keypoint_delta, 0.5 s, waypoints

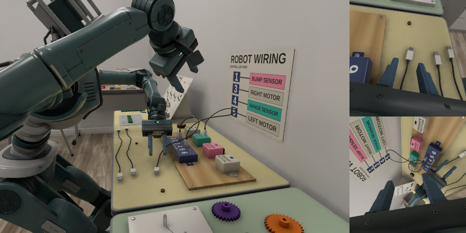R 30 40 578, 33 61 72, -55 74 -38, 56. L -57 304 728, 7 67 -74, -100 1 -8, 37. Base. Camera 359, 0 24 97, 100 -1 0

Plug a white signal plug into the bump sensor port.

R500500500 L505546456494501504480502496 B500500500
